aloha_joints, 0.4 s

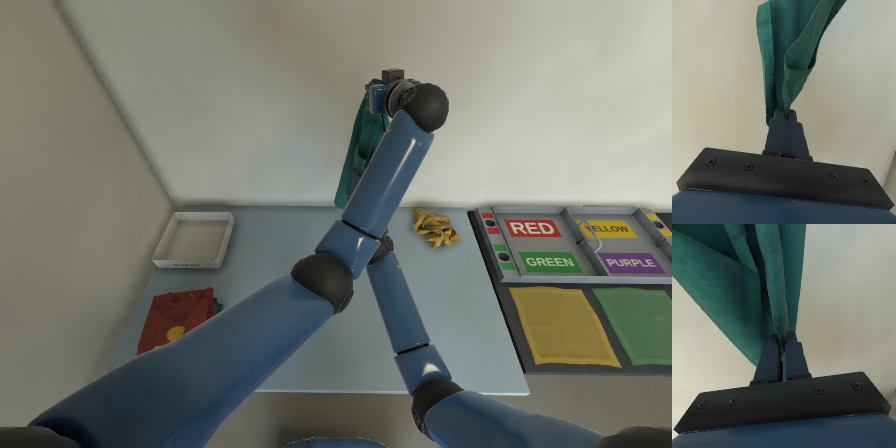R joints -17 14 90 -51 -11 49, 724 -60 432, 98 13 12, -13 99 0, 11. L joints -37 57 72 -50 -74 39, 764 -86 640, 92 24 -31, -25 97 -1, 3. Torso joints 822. Base. Head 0 50. Camera 108 0 963, 64 0 -77, 0 -100 0
[-0.637, 0.996, 1.251, -0.874, -1.294, 0.689, 0.03, -0.288, 0.251, 1.568, -0.893, -0.198, 0.861, 0.12, 0.822, 0.000, 0.000, 0.000, 0.000, 0.871]

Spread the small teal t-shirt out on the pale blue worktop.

[-0.637, 0.996, 1.251, -0.875, -1.293, 0.689, 0.06, -0.290, 0.252, 1.568, -0.896, -0.200, 0.863, 0.06, 0.822, 0.000, 0.000, 0.000, 0.000, 0.873]
